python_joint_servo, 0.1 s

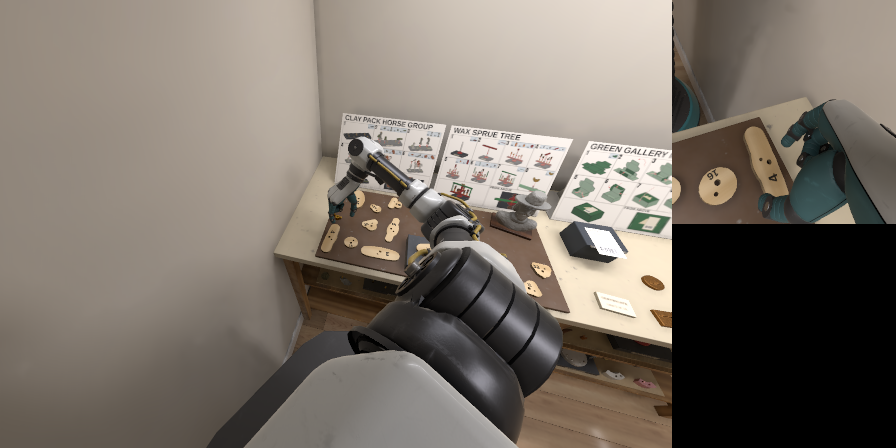R joints 14 55 87 91 -95 -63, 388 -434 127, -13 4 -99, 36 93 -1, 35, tips 15 12 124, 15 81 126, 6 44 74, -10 40 66, -21 39 59. Torso joints 446. Base. Head -45 50. Camera 46 -61 694, 45 -45 -77, -71 -71 0
arm.servo_j([0.242, 0.961, 1.515, 1.595, -1.653, -1.107])
arm.gripper.move(0.035)
arm.move_thumb(0.015, 0.012, 0.124)
arm.move_index(0.015, 0.081, 0.126)
arm.move_middle(0.006, 0.044, 0.074)
arm.move_ring(-0.010, 0.040, 0.066)
arm.move_little(-0.021, 0.039, 0.059)
torso.move(0.446)
base.move(0.000, 0.000, 0.000)
head.move(-0.787, 0.871)

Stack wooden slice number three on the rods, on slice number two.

arm.servo_j([0.156, 1.022, 1.533, 1.664, -1.664, -1.299])
arm.gripper.move(0.036)
arm.move_thumb(0.015, 0.011, 0.124)
arm.move_index(0.015, 0.082, 0.126)
arm.move_middle(0.006, 0.044, 0.075)
arm.move_ring(-0.010, 0.040, 0.067)
arm.move_little(-0.022, 0.039, 0.060)
base.move(0.000, 0.000, 0.001)
head.move(-0.786, 0.872)
